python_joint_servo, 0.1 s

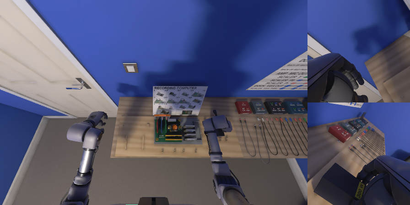R joints -2 19 89 -18 -87 92, 380 -502 130, 0 -1 -100, 0 -100 1, 34, tips 15 23 124, 23 72 126, 5 72 125, -12 43 55, -28 40 51. L joints -15 20 130 11 -77 15, 391 331 246, 0 0 -100, -100 -3 0, 21, tips 15 -29 125, 22 -65 125, 5 -64 125, -11 -40 66, -27 -37 59. Torso joints 776. Base. Head 0 66. Camera 220 0 926, 41 0 -91, 0 -100 0
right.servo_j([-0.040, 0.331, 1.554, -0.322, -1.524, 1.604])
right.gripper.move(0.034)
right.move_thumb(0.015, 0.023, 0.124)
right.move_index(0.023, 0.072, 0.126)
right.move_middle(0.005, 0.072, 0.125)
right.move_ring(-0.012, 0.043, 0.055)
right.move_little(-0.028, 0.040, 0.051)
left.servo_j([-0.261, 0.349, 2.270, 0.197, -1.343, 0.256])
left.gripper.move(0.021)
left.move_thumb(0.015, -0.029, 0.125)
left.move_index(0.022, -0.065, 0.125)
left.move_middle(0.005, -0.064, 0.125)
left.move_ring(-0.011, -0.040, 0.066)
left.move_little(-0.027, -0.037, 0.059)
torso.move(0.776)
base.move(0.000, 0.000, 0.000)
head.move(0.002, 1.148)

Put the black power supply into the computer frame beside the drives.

right.servo_j([-0.063, 0.205, 1.635, -0.444, -1.580, 1.584])
right.gripper.move(0.019)
right.move_thumb(0.020, 0.065, 0.106)
right.move_index(0.021, 0.048, 0.118)
right.move_middle(0.005, 0.049, 0.117)
right.move_ring(-0.012, 0.042, 0.056)
right.move_little(-0.027, 0.040, 0.051)
left.servo_j([-0.261, 0.348, 2.269, 0.198, -1.341, 0.256])
left.move_middle(0.005, -0.065, 0.125)
left.move_ring(-0.012, -0.040, 0.065)
